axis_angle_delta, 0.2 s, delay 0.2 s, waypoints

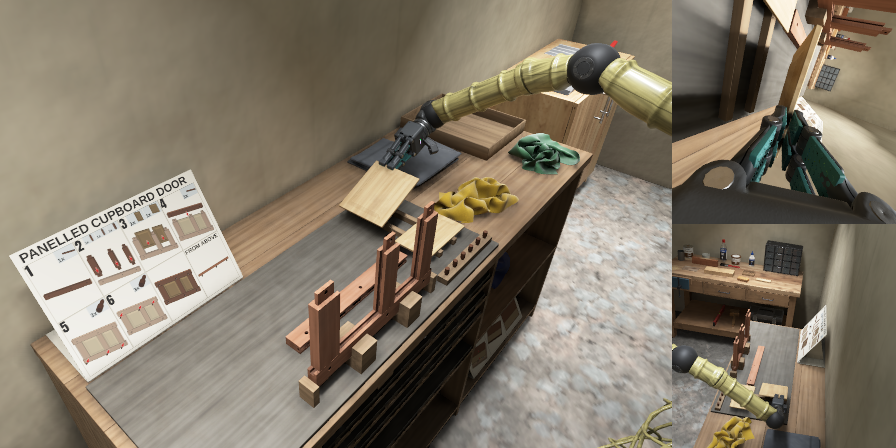R 979 -332 142, 20 92 -35, 6 35 94, 7. Base. Camera 487 866 918, 39 -69 -61, -87 -49 0

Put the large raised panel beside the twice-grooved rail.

position: -2.1 5.7 4.0; rotation: 0.43 0.42 -0.80 14.7; gripper: 0.0
base: 0.0 0.0 0.0
